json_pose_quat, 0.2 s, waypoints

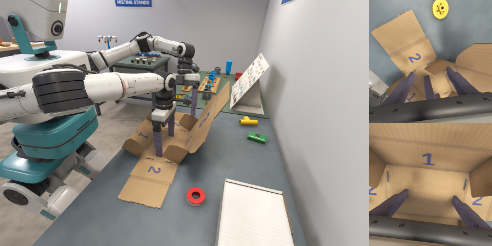R 479 3 815, 0 0 -100, -14 -99 0, 128. L 530 138 892, 2 -32 -95, 91 -38 15, 92. Base. Camera 612 -553 1255, -9 85 -52, 99 12 3
{"right": {"position": [0.479, 0.003, 0.815], "rotation": [0.000, -0.997, 0.072, -0.002], "gripper": 0.128}, "left": {"position": [0.530, 0.138, 0.892], "rotation": [0.141, 0.826, 0.539, -0.081], "gripper": 0.092}, "base": [0.000, 0.000, 0.000]}

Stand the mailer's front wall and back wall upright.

{"right": {"position": [0.480, 0.001, 0.804], "rotation": [0.000, -0.997, 0.074, -0.001]}, "left": {"position": [0.525, 0.139, 0.885], "rotation": [0.129, 0.828, 0.538, -0.092]}}
